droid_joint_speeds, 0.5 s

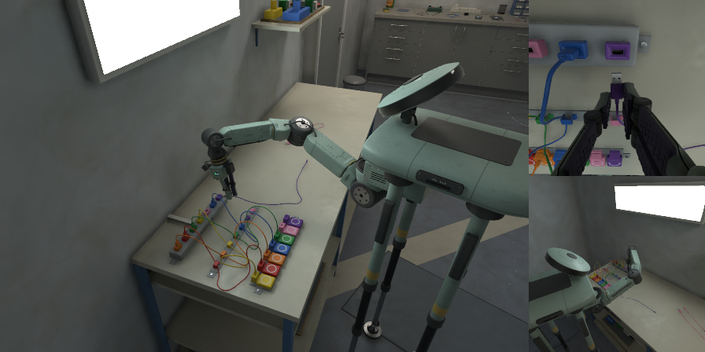R joints 9 110 -90 75 -60 103 50, 683 283 933, -21 -7 -97, 31 -95 0, 15. Torso joints 585. Base. Camera -147 1064 1810, 52 -63 -57, -77 -64 -1

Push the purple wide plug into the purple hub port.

[-0.02, -0.01, -0.01, -0.03, 0.00, 0.01, -0.01, 0.90, 0.000, 0.000, 0.000, 0.000]
